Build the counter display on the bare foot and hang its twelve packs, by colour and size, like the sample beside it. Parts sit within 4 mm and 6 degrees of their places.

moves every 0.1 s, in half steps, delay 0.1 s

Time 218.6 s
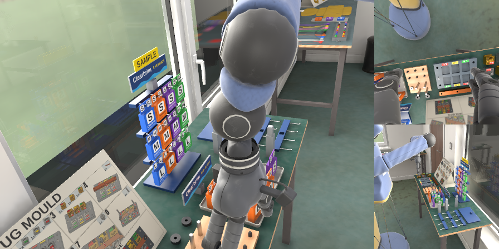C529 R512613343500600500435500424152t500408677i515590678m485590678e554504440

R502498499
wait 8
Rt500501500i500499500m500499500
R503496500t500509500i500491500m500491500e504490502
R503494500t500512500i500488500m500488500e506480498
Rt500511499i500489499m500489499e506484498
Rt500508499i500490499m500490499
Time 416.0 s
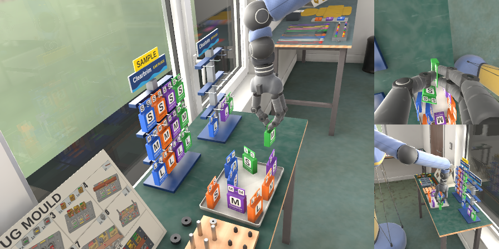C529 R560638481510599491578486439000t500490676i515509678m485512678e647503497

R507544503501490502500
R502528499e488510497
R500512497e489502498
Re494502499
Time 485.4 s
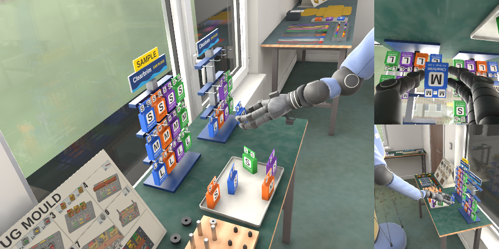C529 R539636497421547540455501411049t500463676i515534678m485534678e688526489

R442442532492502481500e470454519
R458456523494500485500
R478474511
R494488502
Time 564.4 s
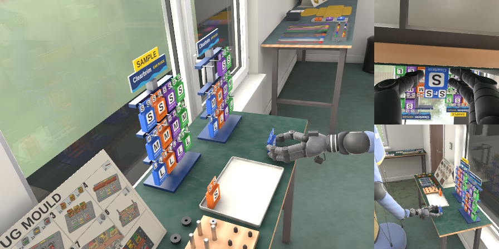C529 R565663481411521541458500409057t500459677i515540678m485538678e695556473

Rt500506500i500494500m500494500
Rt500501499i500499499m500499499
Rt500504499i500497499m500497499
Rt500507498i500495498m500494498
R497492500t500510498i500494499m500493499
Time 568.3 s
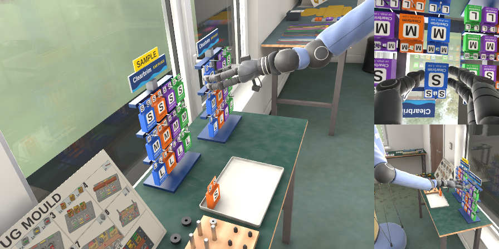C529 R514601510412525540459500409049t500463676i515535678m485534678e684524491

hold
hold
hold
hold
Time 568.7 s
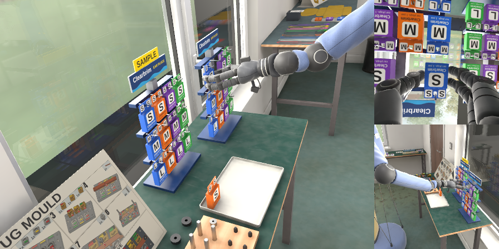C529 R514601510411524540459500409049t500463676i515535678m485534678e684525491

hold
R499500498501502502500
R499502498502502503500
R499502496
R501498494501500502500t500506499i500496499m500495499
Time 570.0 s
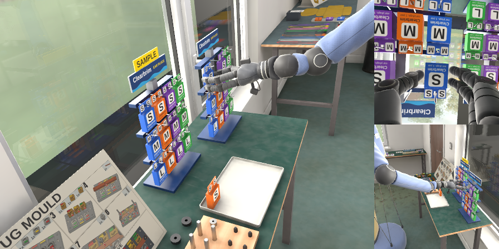C529 R514602510411522541458500409059t500458677i515539678m485539679e683526490

hold
R505496494t500505500i500496500m500495500
R529496482i500495500
R551498465500498497500t500509500i500491500m500491500
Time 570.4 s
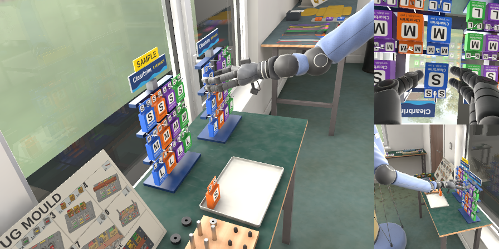C529 R514602510411522541458500409059t500458677i515540678m485540679e684526490

R545504446503488488500t500512500i500488500m500487500
R521512430507476475500t500513500i500488500m500487500
R494520423509468464500t500513500i500488500m500487500
R479524419510462459500t500503499i500498499m500497499e481452518
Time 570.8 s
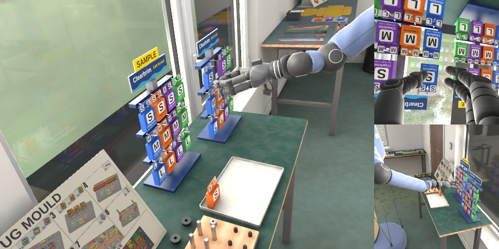C529 R522604499411529534466506406034t500471677i515528678m485527679e692522490

R474526416510458456500t500506498i500495499m500495498
R474524416509458454500t500501500i500499500m500499500
R475524417508460453500t500504500i500497500m500496500
R475522417510460453500t500505499i500496499m500495499
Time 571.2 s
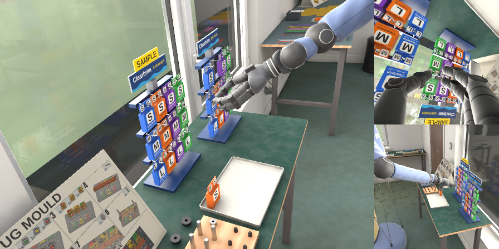C529 R518611481417554512498519402020t500479676i515522677m485521677e685514494

R474524416510458453500t500501500i500498500m500499500e388466519
R471524415509458451500t500501500m500499500
R469524416509460451500t500498501i500500501m500501501
R472524417510460453500
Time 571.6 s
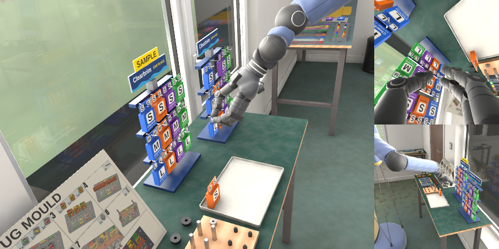C529 R513617463438578495534521408015t500481676i515519677m485518678e663508497

R474524420510462456500
R474522423510464456500e336488475
R473520426510466459500e333490463
R475520427509468461500e336486453
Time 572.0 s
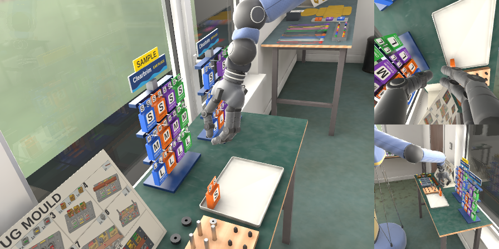C529 R508624446467594488563512424016t500480676i515519678m485519678e630504494

R477520430510468463500
R478522432510470463500
R478524435510472466500
R481532447507478473500
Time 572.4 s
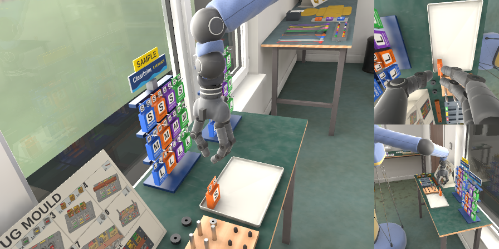C529 R504629432496599490581497441016t500480676i515519678m485519678e598502483

R489542468505486484500
R497534485503494493500
R501514494500498497500
hold
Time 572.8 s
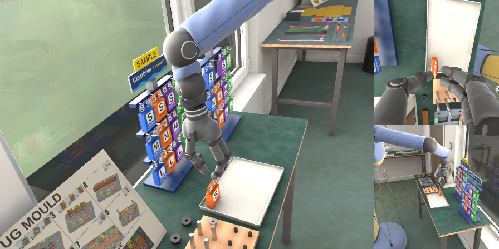C529 R502637425510599494586488450016t500480676i515519678m485519678e581505472

hold
hold
hold
hold
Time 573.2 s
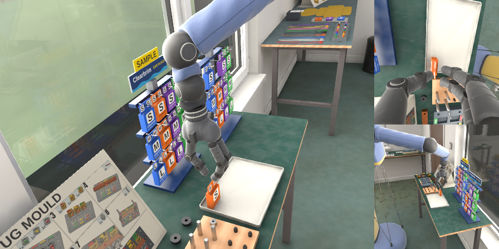C529 R502638424511599493586487451016t500480676i515519678m485519678e580505471

hold
hold
R500500497
R500518497
R500536497
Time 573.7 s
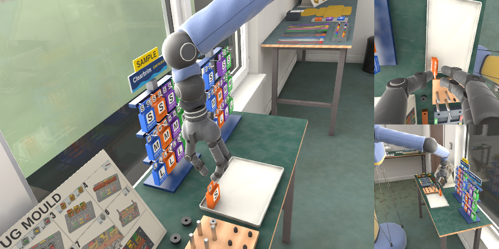C529 R502638424511599494586487451016t500480676i515519678m485519678e580505471

R500540497
R499534496501502502500
R500520497
hold
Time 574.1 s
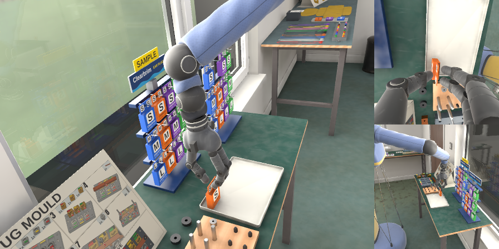C529 R502646425511599494586488450016t500480676i515519678m485519678e580511469

hold
Rt500504500i500496500m500496500
Ri500495500m500495500
Rt500505500i500495500m500495500
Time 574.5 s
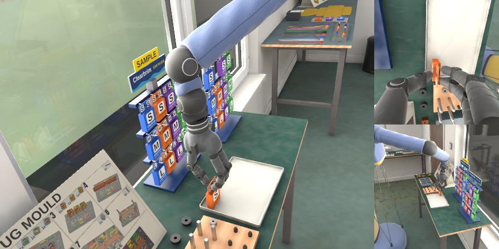C529 R502647425510599494586488450015t500481676i515519678m485518678e580511469

Rt500505500i500495500m500495500
Rt500504500i500495500m500495500
Rt500505500i500495500m500494500
R500494497t500504500i500495500m500495500
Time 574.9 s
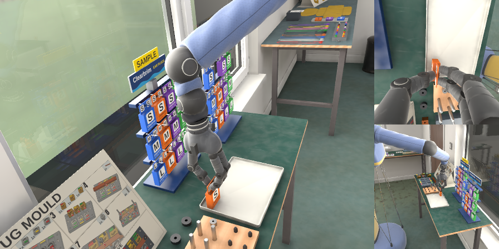C529 R502647425510599494586488450003t500487676i515512678m485512678e580511469

R500480497t500501499i500499499m500499499
R500464497t500503498i500497498m500497498
R500460497t500506496i500495497m500495497
R500466497t500507497
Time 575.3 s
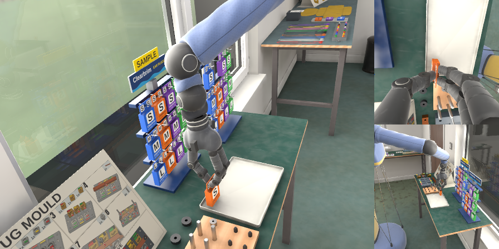C529 R502643424510599494586488450000t500488676i515511678m485510678e580509470

R500480497m500495498e494486499
hold
R500496497
hold
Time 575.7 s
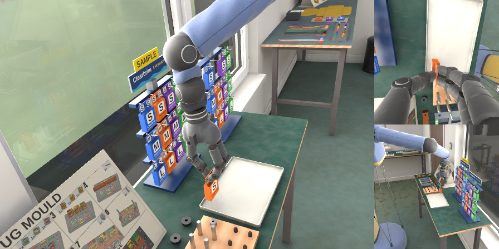C529 R502639424510599494586488450000t500489676i515510678m485509678e580506471

R505496504
R526498523502498499500
R551498547
R570498563500498500500
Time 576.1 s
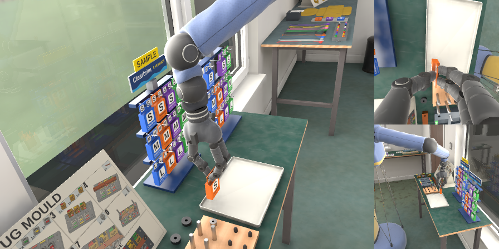C529 R504639427511599494586488450000t500489676i515510678m485509678e582505473

R578500570498498501500
R579500571
R577500573499498498500e575486539
R577500573499496498500
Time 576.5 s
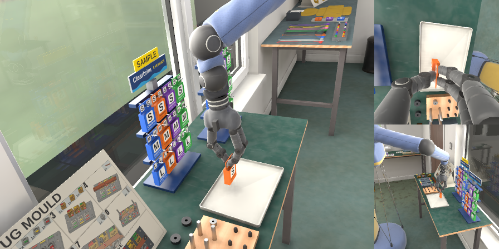C529 R520639442510599494587488452000t500489676i515510678m485509678e600503483

R576498571
R579498571500498500500
R580498573
R580500573502498499500e578488523
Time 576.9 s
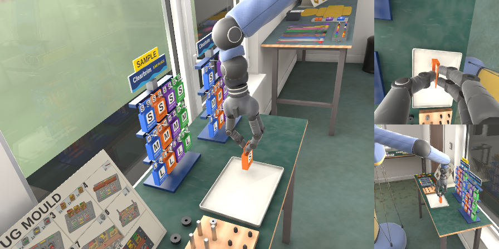C529 R537640459510599493588488454000t500489676i515510678m485509678e617500491

R577500573502496499500e576486519
R574498572e574484518
R575502569500498500500e572490514
R554516550
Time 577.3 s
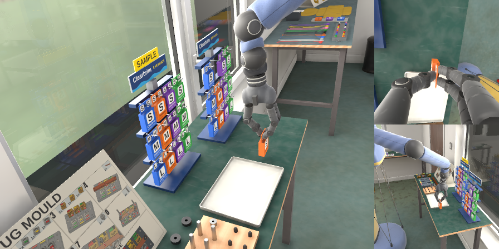C529 R554640475511599494589488455000t500489676i515510678m485509678e635497496

R533534528
R513536508
R503526500
R499512496
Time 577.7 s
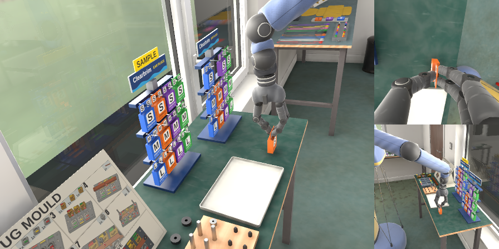C529 R562646483511599493589487456000t500489676i515510678m485509678e641499497

hold
R500498497
hold
Rt500505498i500497499m500496498
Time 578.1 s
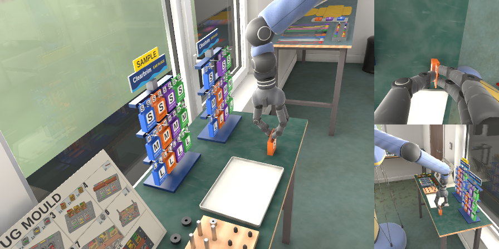C529 R562648483511599494589488456000t500489676i515510677m485509678e641500497

Rt500502500i500499500m500499500
Rt500499500i500501500m500501500
Rt500498500i500502500m500502500
Rt500496500i500503500m500503500
Rt500496500i500504500m500504500
Ri500504500m500505500
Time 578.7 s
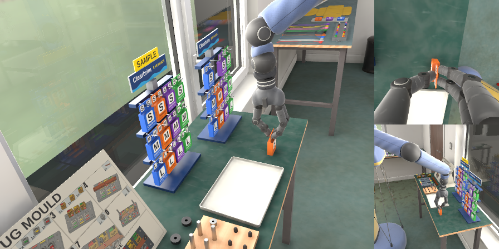C529 R562649483511599494589488456003t500486676i515512678m485511678e641500497

Rt500497500m500504500
Ri500502500m500503500
hold
R502492496t500495500i500505500m500505500
